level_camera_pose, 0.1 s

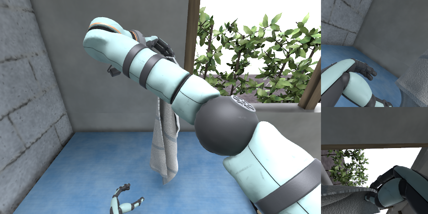R 30 92 479, 79 58 20, 16 -51 84, 0, tips 15 32 104, 18 43 104, 3 38 105. L -93 524 335, 62 27 73, 76 0 -65, 60, tips 13 -3 105, 18 -76 105, 3 -76 105. Base. Head 0 26. Camera 1500, 0 47 88, 100 0 0
R507523370579558520516449584000t500500500i500500500m500500500 L477631334562527573576500435060t500500500i500500500m500500500 B500500500 E500500

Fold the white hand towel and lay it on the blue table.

R508523369577560521521445581000t505540474i498476485m501486491
